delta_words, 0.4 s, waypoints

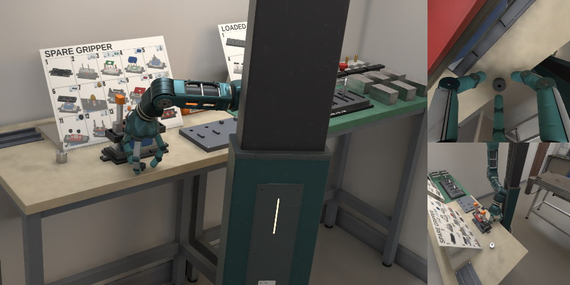R -141 800 1542, 0 100 0, 80 0 -60, 53, tips 0 -35 152, 30 17 152, -30 17 152. Base. Camera 821, 3 42 91, 100 -8 0

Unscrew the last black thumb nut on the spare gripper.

R up 12 tipaway 0 open 2t500499500i501501500m499500500 B500500500
